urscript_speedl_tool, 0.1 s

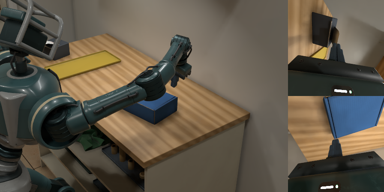R 122 810 1520, -7 96 28, -75 -23 62, 0. L -562 853 2062, 66 17 73, 11 -98 13, 0. Base. Camera 964, 0 50 87, 100 0 0

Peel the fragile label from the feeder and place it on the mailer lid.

speedl(in_tool([0.000, 0.000, 0.000, 0.00, 0.00, 0.00]), a=5) # right
rq_move(254) # right
speedl(in_tool([-0.250, 0.061, -0.047, 0.00, 0.00, 0.00]), a=5) # left
rq_move(254) # left
set_base([0.000, 0.000, 0.00])
